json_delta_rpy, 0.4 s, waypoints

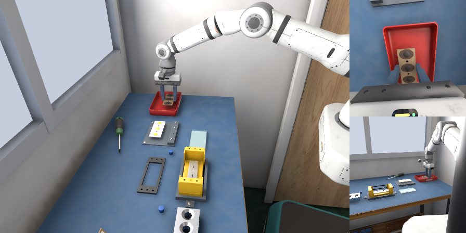R 783 -35 836, -1 0 -100, 96 29 -1, 43. Camera 318 852 1371, 38 -76 -54, -90 -43 -3

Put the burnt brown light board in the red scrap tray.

{"arm": {"position": {"x": 0.1, "y": 0.4, "z": -18.1}, "grip": 0.36}}
